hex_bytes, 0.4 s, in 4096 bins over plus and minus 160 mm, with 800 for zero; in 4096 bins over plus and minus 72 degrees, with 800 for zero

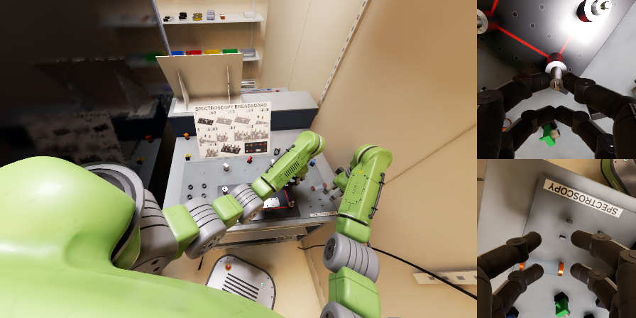R 420 650 307, 0 100 0, -89 0 -46, 28, tips 18 -22 147, 18 22 147, -18 22 146, -18 -22 146. L 247 663 388, -1 100 2, -58 -2 81, 7, tips 18 11 146, 18 -12 146, -18 -7 144, -18 5 144. Base. Camera 760, 0 79 61, 100 0 0

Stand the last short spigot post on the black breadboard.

800800800800800800C7E8008008008008008008008008008008008008087FE86B800800800FFF800800800800800800800800800800800800800800800
